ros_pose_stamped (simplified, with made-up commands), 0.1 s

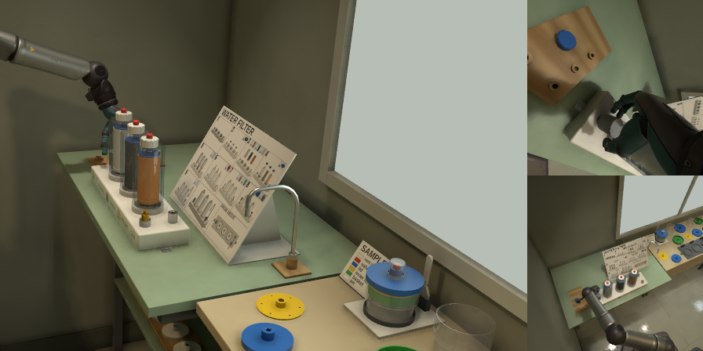R 598 204 87, -31 -42 -85, 95 -7 -31, 48, tips 14 14 124, 24 78 125, 6 75 125, -10 40 66, -22 39 59. Base. Camera 90 -1597 744, 46 82 -35, 89 -46 8
pose: {position: {x: 0.5977, y: 0.2041, z: 0.0874}, orientation: {x: 0.681, y: 0.680, z: -0.269, w: 0.039}}
gripper: {position: 0.0476}
thumb: {thumb_x: 0.0143, thumb_y: 0.0142, thumb_z: 0.1242}
index: {index_x: 0.0239, index_y: 0.0782, index_z: 0.1251}
middle: {middle_x: 0.0060, middle_y: 0.0754, middle_z: 0.1248}
ring: {ring_x: -0.0101, ring_y: 0.0401, ring_z: 0.0659}
little: {little_x: -0.0218, little_y: 0.0389, little_z: 0.0590}
base: {forward: 0.0000, left: 0.0000, turn_left: 0.000}

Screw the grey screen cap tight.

pose: {position: {x: 0.5953, y: 0.2034, z: 0.0867}, orientation: {x: 0.441, y: 0.855, z: -0.244, w: 0.119}}
gripper: {position: 0.0581}
thumb: {thumb_x: 0.0144, thumb_y: 0.0093, thumb_z: 0.1242}
index: {index_x: 0.0238, index_y: 0.0830, index_z: 0.1251}
middle: {middle_x: 0.0060, middle_y: 0.0830, middle_z: 0.1247}
ring: {ring_x: -0.0101, ring_y: 0.0402, ring_z: 0.0665}
little: {little_x: -0.0211, little_y: 0.0390, little_z: 0.0593}
